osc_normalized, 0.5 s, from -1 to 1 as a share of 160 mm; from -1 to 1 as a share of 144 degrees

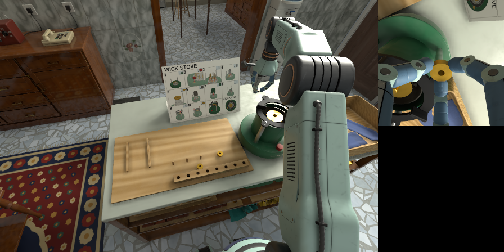R 598 -247 1052, -1 0 -100, 65 -76 -1, 21, tips 0 -19 146, 16 9 146, -16 9 146. Base. Head -12 50. Camera 47 194 1534, 63 -13 -77, -21 -98 0

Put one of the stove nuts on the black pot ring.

[-0.055, -0.135, 0.017, -0.002, -0.001, -0.271, 0.91, 0.000, 0.000, 0.000, 0.000, 0.000, 0.000, 0.000, 0.000, 0.000, 0.000, 0.000, 0.000, 0.000, 0.000]
